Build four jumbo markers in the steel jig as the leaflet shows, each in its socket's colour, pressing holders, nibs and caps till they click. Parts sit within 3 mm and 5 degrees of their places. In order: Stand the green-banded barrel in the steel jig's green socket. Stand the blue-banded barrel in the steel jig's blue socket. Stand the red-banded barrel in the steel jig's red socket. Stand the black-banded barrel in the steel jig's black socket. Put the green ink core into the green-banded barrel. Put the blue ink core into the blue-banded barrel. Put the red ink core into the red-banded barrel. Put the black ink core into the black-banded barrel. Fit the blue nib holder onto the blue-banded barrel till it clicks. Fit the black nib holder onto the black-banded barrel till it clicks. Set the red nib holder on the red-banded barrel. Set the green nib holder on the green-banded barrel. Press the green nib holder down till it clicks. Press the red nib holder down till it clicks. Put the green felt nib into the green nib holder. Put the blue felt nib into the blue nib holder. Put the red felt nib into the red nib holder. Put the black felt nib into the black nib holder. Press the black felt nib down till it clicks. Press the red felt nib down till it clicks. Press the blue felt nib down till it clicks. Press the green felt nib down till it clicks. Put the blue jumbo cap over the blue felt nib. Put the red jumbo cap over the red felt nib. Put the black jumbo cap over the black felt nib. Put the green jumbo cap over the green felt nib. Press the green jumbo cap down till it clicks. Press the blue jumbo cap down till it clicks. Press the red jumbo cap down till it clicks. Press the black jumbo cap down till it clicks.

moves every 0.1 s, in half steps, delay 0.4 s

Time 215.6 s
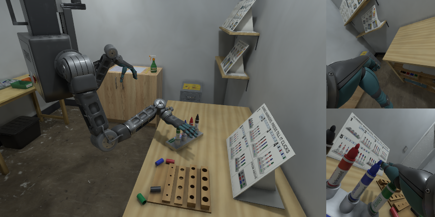C527 R530649458530589466561455435029t555604575i527643597m505653602r483645597e435629425 L443600561501600499425500434096t515512623i521394624m504394625r487393622e369623538

hold
hold
hold
R492522498t500501499
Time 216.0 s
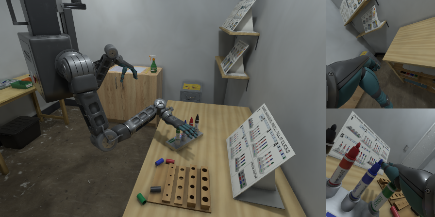C527 R529649458529590467562456435029t555604575i527643597m505653602r483645597e434630426 L443600561501600499425501434096t515512623i521394624m504394625r487393622e369623538

R496514498494500498500
R500504498496500496500
R502494498496500494500t501500500
R504484498
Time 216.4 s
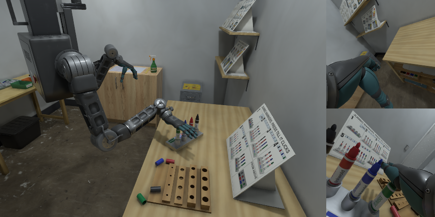C527 R529649458528590468562457435029t555604575i527643597m505653602r483645597e434630426 L443600561501600499425500434096t515512623i521394624m504394625r487393622e369623538

R504468500t501499500
R502446500t499500501
R500430500t498501501
R500420500t499500500e512498516
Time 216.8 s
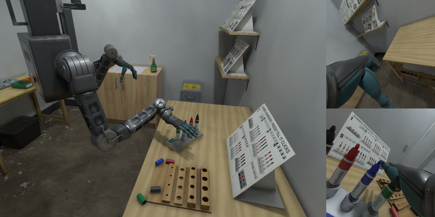C527 R529648458530589466561455435029t557604574i527643597m505653602r483645597e435630426 L443600561501600499425500434096t515512623i521394624m504394625r487393622e369624538

R500414500e512498526
R500416500t499500500e518496524
R500424500t499500500
R502442498
